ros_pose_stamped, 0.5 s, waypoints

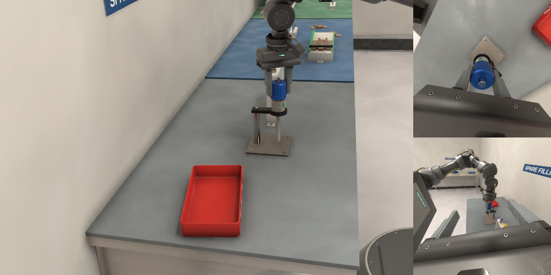R 396 -176 444, 21 97 -15, 96 -16 24, 110. L 541 192 177, 0 0 -100, 89 46 0, 43. Camera 437 1433 662, 22 -87 -45, -97 -22 -6
right_pose: {position: {x: 0.3956, y: -0.1756, z: 0.4438}, orientation: {x: -0.525, y: -0.547, z: -0.554, w: 0.344}}
right_gripper: {position: 0.1100}
left_pose: {position: {x: 0.5407, y: 0.1922, z: 0.1774}, orientation: {x: 0.522, y: 0.853, z: 0.000, w: 0.001}}
left_gripper: {position: 0.0429}

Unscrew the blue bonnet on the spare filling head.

right_pose: {position: {x: 0.3958, y: -0.1756, z: 0.4435}, orientation: {x: -0.525, y: -0.547, z: -0.554, w: 0.344}}
left_pose: {position: {x: 0.5409, y: 0.1920, z: 0.1773}, orientation: {x: 0.005, y: 1.000, z: 0.001, w: 0.001}}
left_gripper: {position: 0.0330}
